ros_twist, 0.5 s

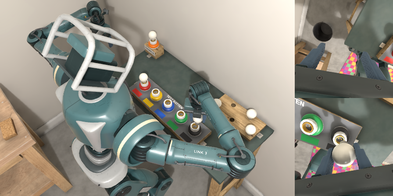R 354 -193 142, 1 -1 -100, 60 -80 1, 42. L 314 456 202, 1 0 -100, 22 -97 0, 80. Base. Camera -130 -609 1195, 30 50 -81, 76 -64 -11

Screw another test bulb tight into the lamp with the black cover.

right_twist: {linear: {x: -0.022, y: 0.009, z: -0.014}, angular: {x: 0.00, y: 0.00, z: 0.10}}
right_gripper: {position: 0.032}
left_twist: {linear: {x: 0.000, y: 0.000, z: 0.000}, angular: {x: 0.00, y: 0.00, z: 0.00}}
left_gripper: {position: 0.080}
cmd_vel: {linear: {x: 0.000, y: 0.000}, angular: {z: 0.000}}
